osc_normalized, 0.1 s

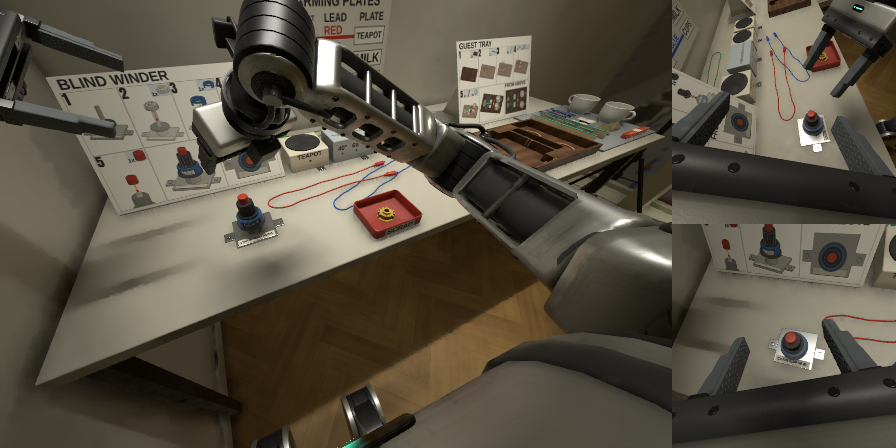R 482 -1 1055, 65 33 -69, 45 -89 0, 80. L 538 131 1143, 10 -87 -48, -90 13 -42, 110. Camera 115 -30 1234, 65 -26 -71, -37 -93 0

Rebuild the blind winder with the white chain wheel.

done
